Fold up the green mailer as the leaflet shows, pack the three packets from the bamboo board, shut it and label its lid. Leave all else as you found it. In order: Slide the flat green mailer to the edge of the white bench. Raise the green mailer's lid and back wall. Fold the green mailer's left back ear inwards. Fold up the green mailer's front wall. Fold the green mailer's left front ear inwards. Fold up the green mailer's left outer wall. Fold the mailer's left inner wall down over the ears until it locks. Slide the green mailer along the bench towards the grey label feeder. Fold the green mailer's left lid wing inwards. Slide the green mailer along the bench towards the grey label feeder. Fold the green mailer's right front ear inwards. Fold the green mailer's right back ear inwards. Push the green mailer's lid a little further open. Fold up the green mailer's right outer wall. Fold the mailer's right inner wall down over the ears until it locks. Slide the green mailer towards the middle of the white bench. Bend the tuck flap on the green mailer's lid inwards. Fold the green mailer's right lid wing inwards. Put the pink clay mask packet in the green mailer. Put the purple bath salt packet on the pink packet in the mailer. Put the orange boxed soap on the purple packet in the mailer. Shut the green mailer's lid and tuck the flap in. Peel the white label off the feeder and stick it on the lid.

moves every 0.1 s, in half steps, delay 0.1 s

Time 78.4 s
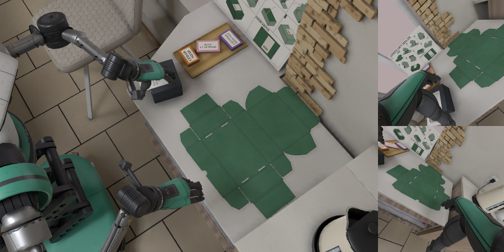C565 R477778324499600500589501546096t515488623i521606624m504606625r487607622l472604602e410770255 L460787417500600500411500454096t515512623i521394624m504394625r487393622l472396602e378764462

hold
Lt507496501i500497499m500499500
Lt537473501i501491496m500491499r500496499
Lt557443487i503475486m500478495r498487495l497496497
Lt549419467i505470479m500461483r496472485l494491493
Lt510413453i505473478m500465479r496470480l490484486
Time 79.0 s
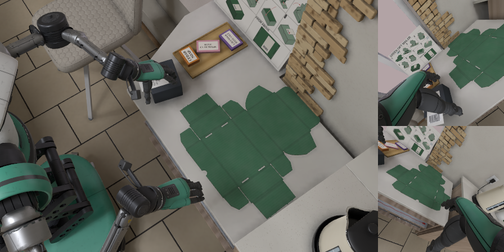C565 R477778324499600500589501546096t515488623i521606624m504606625r487607622l472604602e410770255 L460787417500600500411500454088t552487624i522385620m504383624r487388620l471395602e378764462

Lt486439464i503484485r497479484l491484485
Li501495495m500492492l494492492
Li500500499m501498498l498497497
Lt497498499i498520512m501511509r500505504l499500499
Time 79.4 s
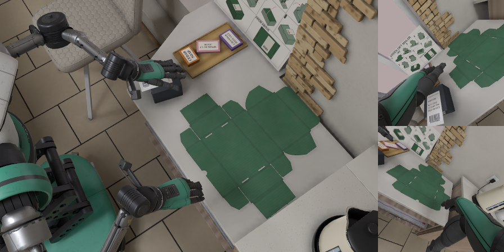C565 R477778324499600500589501546096t515488623i521606624m504606625r487607622l472604602e410770255 L460787417500600500411500454032t563401577i527359600m504348604r483358600l462380590e378764462

Lt502502502i497542512m501537517r502523513l501509506
Lt504505503i497550502m500555510r503545512l504529510
Li499538493m500551498r503550503l506542504
Lt502503502m500530492r502536494l505536496
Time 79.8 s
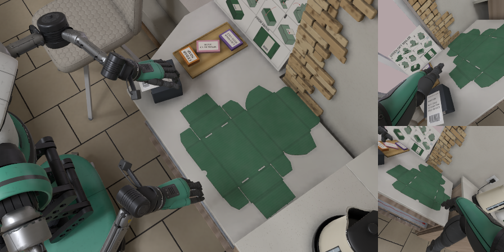C565 R477778324499600500589501546096t515488623i521606624m504606625r487607622l472604602e410770255 L460787417500600500411500454002t561400577i524392614m505374618r484373610l462387594e378764462

Lt501501500i500506497r501517494
Lt501501501i500501499m500504498r500507497
Lr500504498l501504497
hold
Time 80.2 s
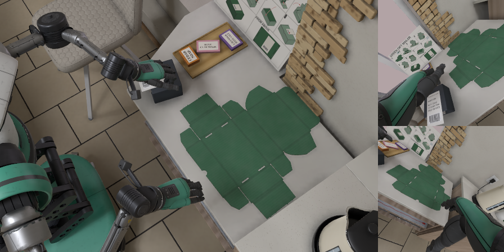C565 R477778324499600500589501546096t515488623i521606624m504606625r487607622l472604602e410770255 L460787417500600500411500454000t564404579i523419606m505415611r487419607l467429593e378764462

Ri501500500r500489501l500498501
Ri502500500m501500500r500458494l502476507
Ri502500500m502500500r502437467l506446496
Rm502500500r503450448l507439468
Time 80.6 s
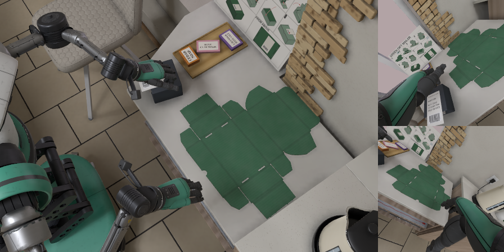C565 R477778324499600500589501546096t515488623i522605624m504606625r487590622l472597606e410770255 L460787417500600500411500454000t565404580i523419605m505416611r487422606l468432591e378764462

Rl505462455
Rl501489465
Rl500500486
Rr500501495l501500495
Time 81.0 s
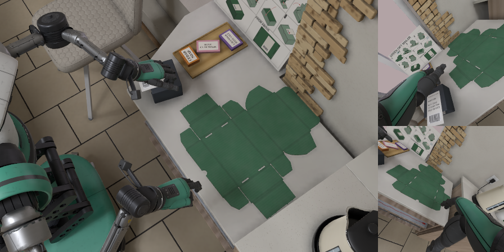C565 R477778324499600500589501546096t515488623i523606624m506606625r490540571l479538566e410770255 L460787417500600500411500454000t565404580i523419605m505416611r487422606l468432591e378764462

R498490500l501501497 L498490500e499508492
R498474498l500501497e501492506 L498472498e497514478
R498456498502500498500r500500499l500501499e501480510 L498454498502500498500e494506466
R498448500e501466506 L498448498e491496461
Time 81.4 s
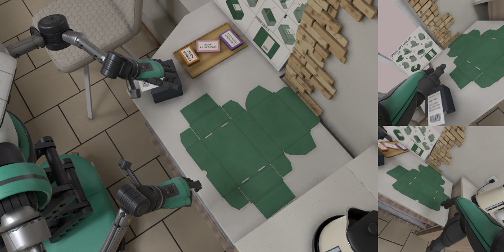C565 R477775324499600500589501546096t515488623i523606624m506606625r490541567l479539560e411769255 L460784417500600499411500454000t565404580i523419605m505416611r487422606l468432591e378765460

R496448500e500456504 L498450498e491492459
R500456500e500456504 L500460500e491492459
R502470502498500500500e496464504 L502472500e487494461
R502488502e495480507 L502490502500500502500e488504463
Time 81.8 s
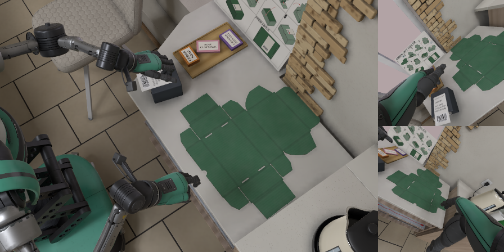C565 R477764324500600500589500546096t515488623i523606624m506606625r490541566l479539560e411760256 L459773416501600500411501454000t565404580i523419605m505416611r487422606l468432591e376764452

R502500502500500502500e497496506 Le493512473
R500504502500500502500 L500506500
hold
hold
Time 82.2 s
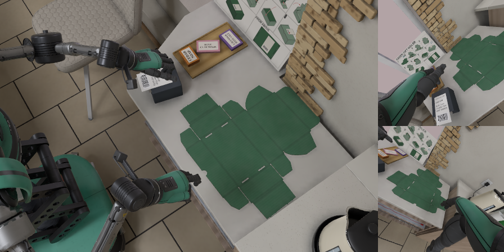C565 R477763324499600500589501546096t515488623i523606624m506606625r490541566l479539560e410758257 L460773417500600500411500454000t565404580i523419605m505416611r487422606l468432591e374765446

hold
B500497500
B501491502
B503481504
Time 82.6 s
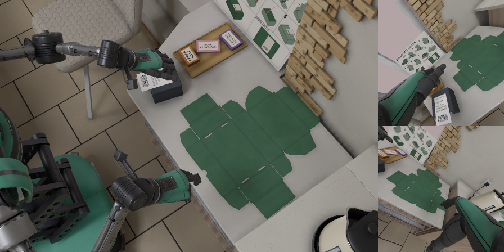C565 R477763324499600499589501546096t515488623i523606624m506606625r490541566l479539560e410758257 L460772417500600500411500454000t565404580i523419605m505416611r487422606l468432591e375765446

B504472505
B505463507
B506456508
B507449509
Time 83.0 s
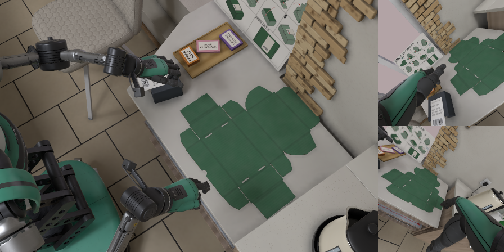C565 R484763317499600499588501547096t515488623i523606624m506606625r490541566l479539560e418758249 L466772409500600500412500452000t565404580i523419605m505416611r487422606l468432591e380765437

R502500498 B508444510
B509441512
B509439512
B509438511
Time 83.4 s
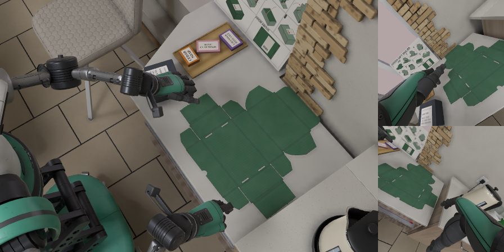C565 R499763302499600500586501550096t515488623i523606624m506606625r490541566l479539560e436758232 L478772394500600500414500450000t565404580i523419605m505416611r487422606l468432591e391765419

B509439511
B509441511
B508445510
B507451509
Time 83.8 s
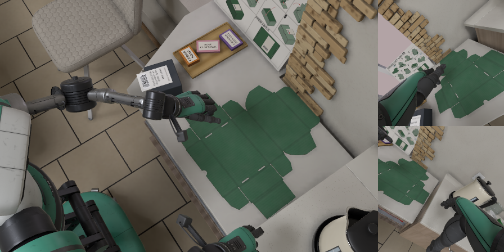C565 R517763287499600500585501553096t515488623i523606624m506606625r490541566l479539560e456758215 L492772377500600500415500447000t565404580i523419605m505416611r487422606l468432591e405765400

B506458508
B505466507
B503475505
B502484503
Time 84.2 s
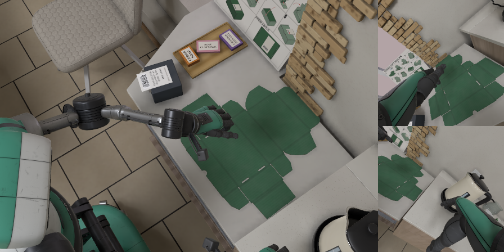C565 R530763276499600500583501555096t515488623i523606624m506606625r490541566l479539560e470758203 L503772366500600500417500445000t565404580i523419605m505416611r487422606l468432591e415765387

hold
hold
hold
hold
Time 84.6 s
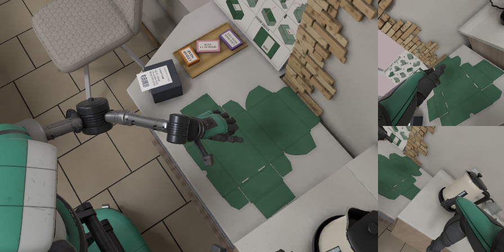C565 R533763274499600500583501556096t515488623i523606624m506606625r490541566l479539560e473758200 L505772364500600500417500444000t565404580i523419605m505416611r487422606l468432591e417765384

hold
hold
hold
hold
